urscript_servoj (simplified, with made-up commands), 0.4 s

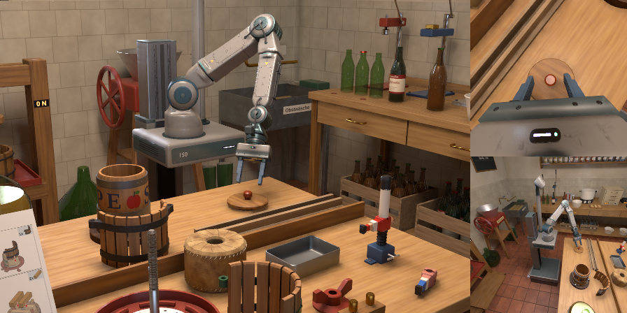R joints -59 49 -49 133 -5 -1 80, 486 1 83, 38 -46 -81, -77 -64 1, 61. Torso joints 542. Base. Camera 1958 -1068 681, -79 54 -27, 57 82 0
servoj([-1.0341, 0.8622, -0.8584, 2.3243, -0.0836, -0.0101, 1.4002])
rq_move(114)
set_torso([0.542])
set_base([0.000, 0.000, 0.0000])

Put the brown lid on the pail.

servoj([-0.9622, 0.9587, -0.7920, 2.3042, -0.0755, -0.1026, 1.4353])
